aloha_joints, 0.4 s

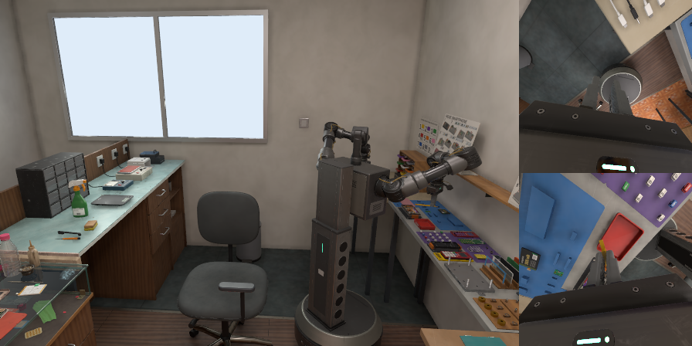R joints 128 38 -120 123 -70 22 73, 445 -269 988, -1 0 -100, -99 -14 1, 6. L joints 131 40 -122 116 -73 26 -19, 471 301 1012, 0 0 -100, 0 -100 0, 22. Torso joints 663. Base. Camera -1449 -1289 1754, 52 80 -29, 84 -54 0
[2.284, 0.694, -2.124, 2.024, -1.279, 0.449, -0.325, 0.20, 2.239, 0.666, -2.096, 2.152, -1.215, 0.390, 1.278, 0.05, 0.663, 0.000, 0.000, 0.000]

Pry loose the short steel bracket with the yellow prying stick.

[2.282, 0.689, -2.123, 2.019, -1.279, 0.450, -0.325, 0.20, 2.241, 0.671, -2.096, 2.157, -1.216, 0.389, 1.278, 0.00, 0.663, -0.022, 0.002, -0.188]
